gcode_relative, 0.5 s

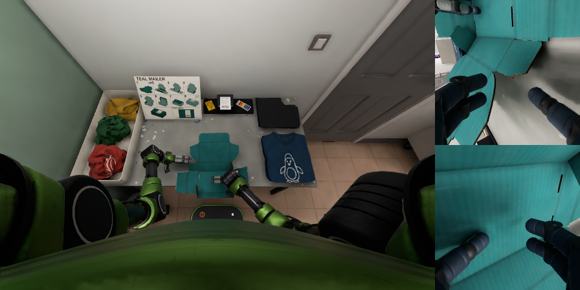R 321 -1 34, 16 54 -83, -11 84 53, 40, tips 0 -29 145, 12 28 147, -12 28 147. L 431 192 61, 4 -86 -51, 15 51 -85, 45, tips 0 32 146, 12 -30 147, -12 -30 147. Base. Head 0 65. Camera 91 3 1022, 43 0 -90, 0 -100 0

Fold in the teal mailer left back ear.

T1 G91 G1 X0.0 Y0.0 Z0.0 A0.0 B0.0 C0.0 S66.3
T2 G91 G1 X-11.6 Y-23.5 Z-4.1 A-0.2 B0.4 C0.0 S44.9
